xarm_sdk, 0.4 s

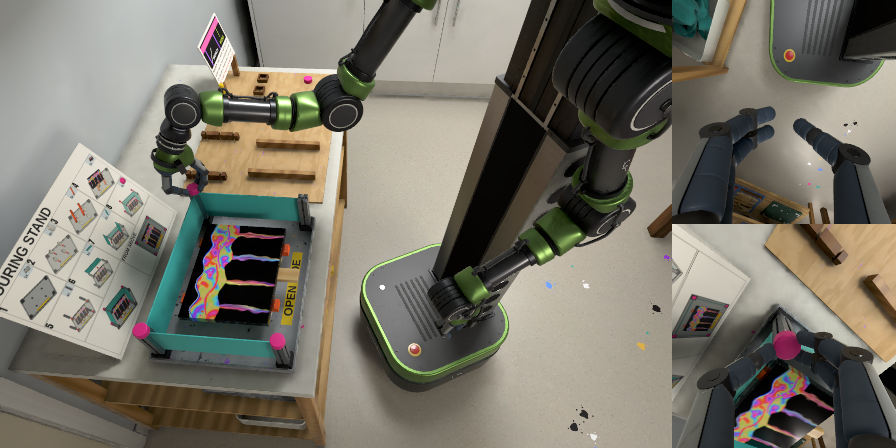R 666 -269 951, -6 -5 -100, -95 -30 7, 19, tips 0 -17 143, 12 21 146, -12 18 146. L 147 223 673, 5 0 -100, -100 0 -5, 20, tips 0 19 145, 12 -18 146, -12 -18 146. Base. Camera 565 503 1748, -20 -54 -82, -93 37 -2
right.set_servo_cartesian([666.3, -268.8, 951.4, 176.0, -1.7, -72.3])
right.set_gripper_position(128)
right.move_thumb(0.0, -16.6, 143.3)
right.move_index(11.5, 21.2, 146.2)
right.move_middle(-11.5, 17.7, 145.7)
left.set_servo_cartesian([147.1, 223.1, 672.6, -177.4, 0.0, -90.0])
left.set_gripper_position(133)
left.move_thumb(0.0, 19.1, 145.3)
left.move_index(11.5, -17.8, 146.5)
left.move_middle(-11.5, -17.8, 146.5)
base.move(0.0, 0.0, 0.0)

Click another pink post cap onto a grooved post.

right.set_servo_cartesian([666.0, -268.0, 950.3, 176.0, -1.7, -72.3])
right.set_gripper_position(208)
right.move_thumb(0.0, -24.7, 144.2)
right.move_index(11.5, 28.4, 146.5)
right.move_middle(-11.5, 25.8, 146.1)
left.set_servo_cartesian([147.0, 223.2, 672.4, -177.4, 0.0, -90.0])
left.set_gripper_position(134)
left.move_thumb(0.0, 19.6, 146.1)
left.move_index(11.5, -17.6, 147.0)
left.move_middle(-11.5, -17.6, 147.0)
base.move(0.0, -0.2, 0.0)
